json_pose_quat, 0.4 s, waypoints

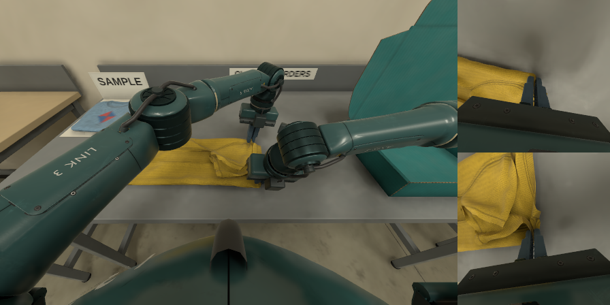R 365 -86 18, 35 13 -93, 1 -99 -13, 4. L 540 -78 16, -3 14 -99, 0 -99 -14, 4. Base. Head 0 45. Camera 110 0 379, 71 0 -71, 0 -100 0
{"right": {"position": [0.365, -0.086, 0.018], "rotation": [0.065, -0.982, 0.005, -0.179], "gripper": 0.004}, "left": {"position": [0.540, -0.078, 0.016], "rotation": [0.068, -0.998, -0.003, 0.017], "gripper": 0.004}, "base": [0.000, 0.000, 0.000], "head": [-0.001, 0.787]}

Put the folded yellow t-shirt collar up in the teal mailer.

{"right": {"position": [0.365, -0.081, 0.034], "rotation": [-0.004, -0.984, -0.006, -0.179], "gripper": 0.002}, "left": {"position": [0.541, -0.073, 0.034], "rotation": [0.001, -1.000, -0.002, 0.018], "gripper": 0.002}}
